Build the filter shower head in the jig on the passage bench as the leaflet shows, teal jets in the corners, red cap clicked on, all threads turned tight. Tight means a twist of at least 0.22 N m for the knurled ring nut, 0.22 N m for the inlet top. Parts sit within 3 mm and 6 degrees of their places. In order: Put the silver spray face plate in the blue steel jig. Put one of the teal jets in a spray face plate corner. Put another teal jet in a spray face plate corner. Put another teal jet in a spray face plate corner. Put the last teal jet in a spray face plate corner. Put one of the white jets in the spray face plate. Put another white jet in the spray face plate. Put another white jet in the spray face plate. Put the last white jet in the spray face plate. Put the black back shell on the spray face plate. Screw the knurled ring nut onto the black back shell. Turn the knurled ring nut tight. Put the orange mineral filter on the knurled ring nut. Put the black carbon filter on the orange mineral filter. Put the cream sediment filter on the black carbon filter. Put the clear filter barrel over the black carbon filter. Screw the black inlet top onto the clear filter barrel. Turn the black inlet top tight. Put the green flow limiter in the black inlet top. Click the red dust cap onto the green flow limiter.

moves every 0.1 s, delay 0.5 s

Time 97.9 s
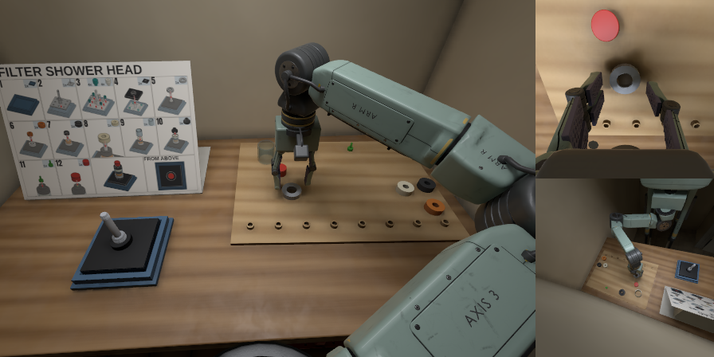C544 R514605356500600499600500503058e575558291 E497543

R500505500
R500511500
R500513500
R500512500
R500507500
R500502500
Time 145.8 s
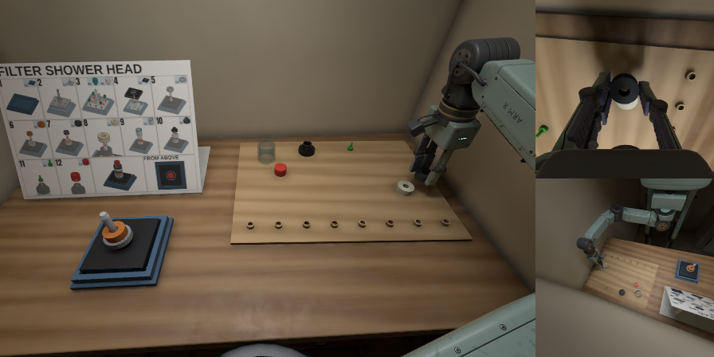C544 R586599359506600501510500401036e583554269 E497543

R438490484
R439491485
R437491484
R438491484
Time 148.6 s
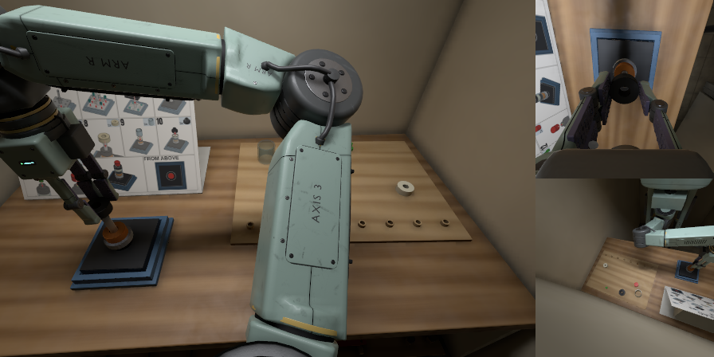C544 R430581316505600500510500401036e514541325 E497543

R500515500
R500519500
R500521500
R500518500
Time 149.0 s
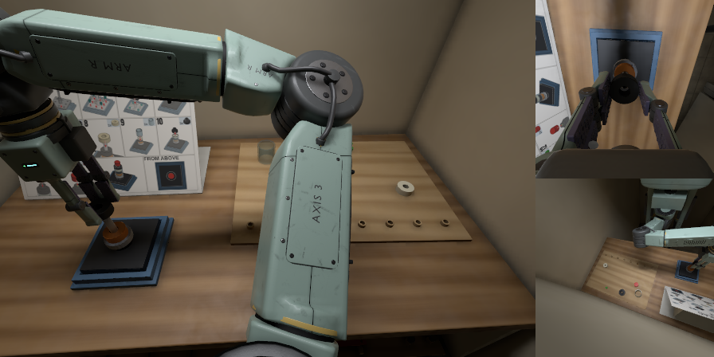C544 R430582316505600500510500401036e515541326 E497543

R500511500
R500505500
hold
hold
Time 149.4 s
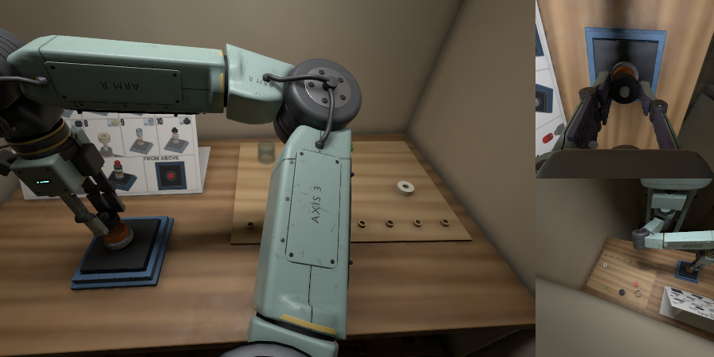C544 R430590316505600500510500401036e515544327 E497543

R500501500500500500512
hold
hold
hold
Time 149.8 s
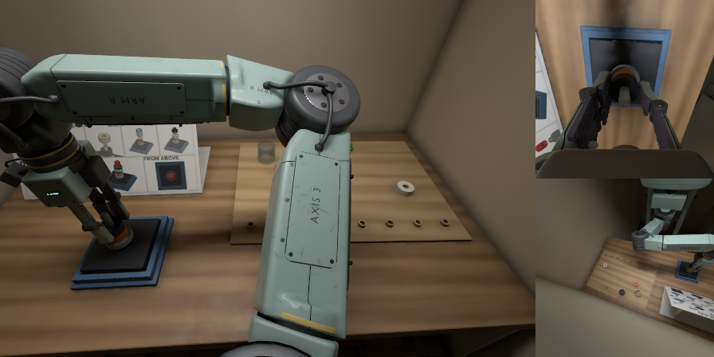C544 R430593316505600500510500401037e516546328 E497543

hold
hold
R500496500
R500491500
R505485501500499500500
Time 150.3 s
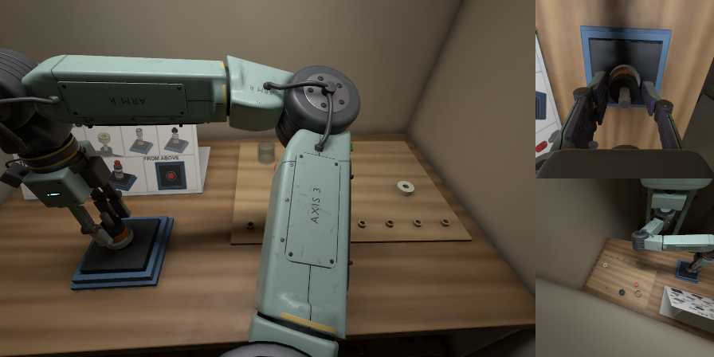C544 R430594316505600500510500401049e516546327 E497543

R513479503500497500500
R528482508500494500500
R546492513500490500500
R558501516500487500500
R562504517500486500500e560513478
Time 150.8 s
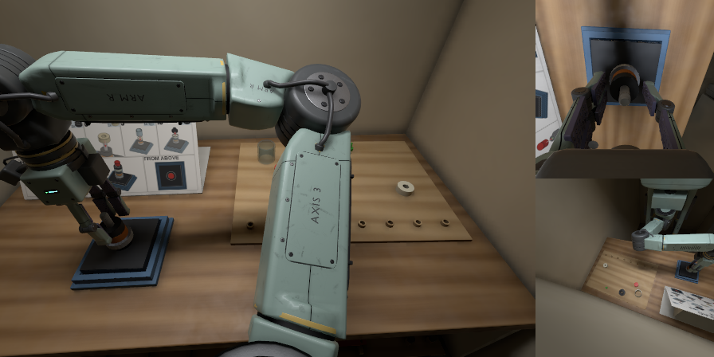C544 R430591316505600500510500401049e516545327 E497543

R561505516500486500500e561501466
R562505516499486500500e557502462
R562504516499486500500e552503459
R562505517500486500500e547498453
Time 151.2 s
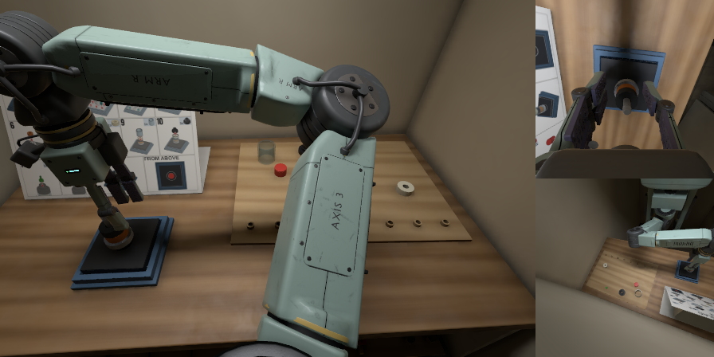C544 R445585320504600501522500402049e533549323 E497543

R561504516500487499500e540499454
R561504516500487499500e534502456
R562505517500487500500e529500455
R561505517500487500500e524504460
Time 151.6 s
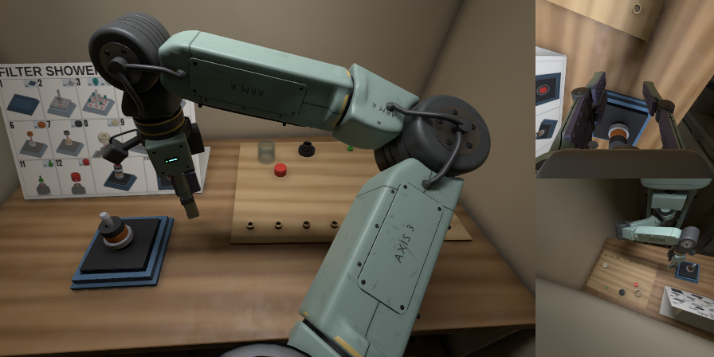C544 R471587328502600501541500409049e558550308 E497543

R561504516500487499500e518502464
R562505517499486499500e515503468
R561505516499485500500e510499471
R562505517500485500500e508501476
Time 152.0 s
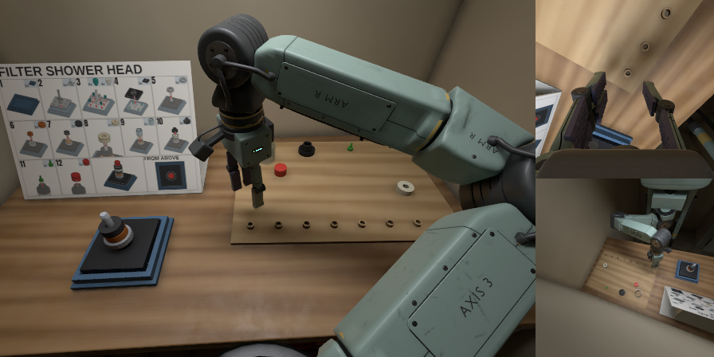C544 R498589335502600502559500419049e574551288 E497543

R562504517500485499500e507506484
R561504517500485499500e504500487
R561505517500486500500e502498490
R561504517500486500500e502504497
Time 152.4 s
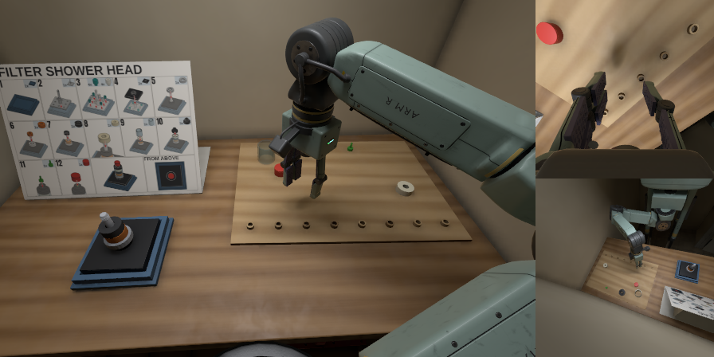C544 R524591343501600501574500432049e581552274 E497543

R560506517500486499500e502510504
R560507518500486499500e501510508
R549512515500488499500
R532520510501493499500
